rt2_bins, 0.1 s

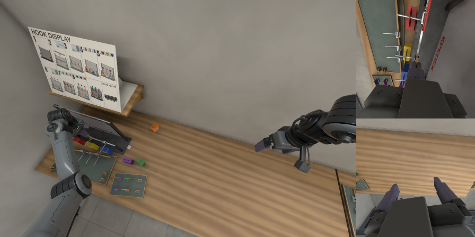R 391 -348 427, 0 0 -100, 0 -100 0, 94. L 485 585 178, -5 0 -100, 97 -25 -5, 2. Head 4 62. Camera 224 4 947, 47 3 -88, 7 -100 0

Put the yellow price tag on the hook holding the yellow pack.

0 128 128 128 128 128 128 0 128 128 127 128 128 128 254 128 128
